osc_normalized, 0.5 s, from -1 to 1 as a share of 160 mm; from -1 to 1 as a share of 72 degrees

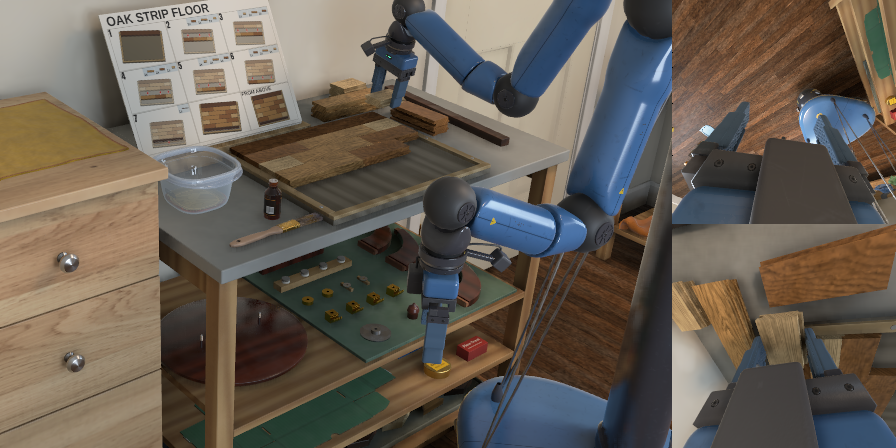R 472 -495 873, 14 -14 -98, -71 67 -20, 57. L 381 457 828, 0 0 -100, 0 -100 0, 94. Base. Camera 500 1690 1626, 3 -89 -45, -100 -7 7

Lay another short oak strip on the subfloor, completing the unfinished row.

[-0.381, 0.672, -0.022, 0.002, -0.005, -0.009, 0.01, 0.000, 0.000, 0.000, 0.000, 0.000, 0.000, -1.00, 0.000, 0.000, 0.000]
